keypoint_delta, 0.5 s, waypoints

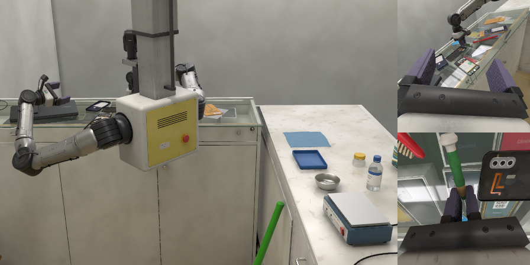R -358 853 2579, 0 100 0, -99 0 -13, 11. L -649 652 2195, 72 0 69, 60 50 -63, 90. Base. Camera 866, 0 36 93, 100 1 0

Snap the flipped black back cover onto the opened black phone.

R500494500515500502485500498 L500500500 B500500500
